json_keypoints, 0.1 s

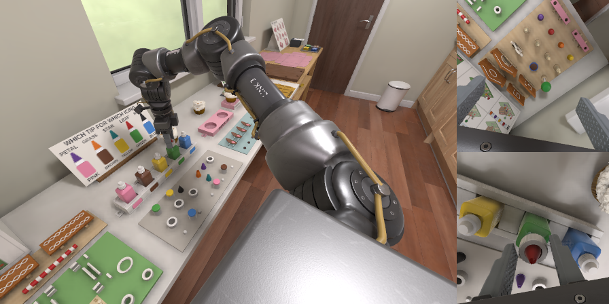R 624 -378 103, 0 0 -100, 68 -73 0, 40. L 421 320 332, 0 0 -100, -72 69 1, 110. Base. Camera 101 -67 553, 45 -59 -67, -79 -61 0
{"right": {"points": [624.6, -378.3, 222.9, 603.9, -356.4, 103.0, 644.6, -400.3, 102.9]}, "left": {"points": [421.8, 320.1, 452.4, 374.2, 365.3, 332.8, 468.3, 275.6, 332.0]}, "base": [0.0, 0.0, 0.000]}

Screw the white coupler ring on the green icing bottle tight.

{"right": {"points": [624.7, -378.6, 222.5, 603.0, -370.7, 102.5, 645.8, -387.0, 102.5]}, "left": {"points": [421.8, 320.4, 452.3, 374.2, 365.5, 332.6, 468.3, 275.9, 331.9]}}
